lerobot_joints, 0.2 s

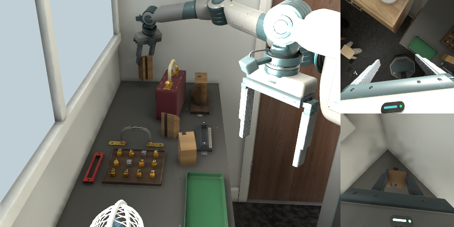R joints 60 102 -86 43 100 -62 39, 146 -1059 142, -4 -33 -94, -99 11 0, 56. L joints 113 18 -90 88 -68 98 -108, 588 30 377, 0 0 -100, 0 -100 0, 128. Torso joints 700. Base. Camera 1169 416 812, -55 -68 -48, -78 63 0
{"right_j1.pos": 59.7, "right_j2.pos": 101.7, "right_j3.pos": -85.8, "right_j4.pos": 42.6, "right_j5.pos": 100.5, "right_j6.pos": -61.8, "right_j7.pos": 39.4, "right_grip.pos": 44, "left_j1.pos": 112.8, "left_j2.pos": 17.6, "left_j3.pos": -89.7, "left_j4.pos": 88.2, "left_j5.pos": -68.4, "left_j6.pos": 97.7, "left_j7.pos": -107.9, "left_grip.pos": 100, "t1.pos": 700.5, "forward.pos": 0.0, "left.pos": 0.0, "turn_left.pos": 0.0}

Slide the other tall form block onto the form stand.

{"right_j1.pos": 56.4, "right_j2.pos": 104.4, "right_j3.pos": -69.4, "right_j4.pos": 43.3, "right_j5.pos": 92.0, "right_j6.pos": -71.7, "right_j7.pos": 38.8, "right_grip.pos": 36, "left_j1.pos": 112.8, "left_j2.pos": 17.7, "left_j3.pos": -89.7, "left_j4.pos": 88.2, "left_j5.pos": -68.4, "left_j6.pos": 97.7, "left_j7.pos": -107.9, "left_grip.pos": 100, "t1.pos": 700.6, "forward.pos": 0.0, "left.pos": 0.0, "turn_left.pos": 0.0}
